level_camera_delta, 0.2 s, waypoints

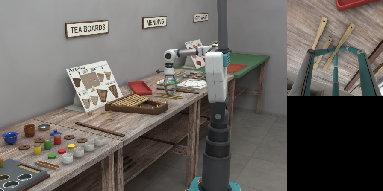R 192 673 2545, 0 100 0, 52 0 86, 18, tips 0 -7 198, 16 12 200, -15 12 200. Base. Camera 687, 0 26 97, 100 -1 0

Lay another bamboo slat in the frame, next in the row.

R500500500500500500485t500502498i500496500m500497500 B500500500
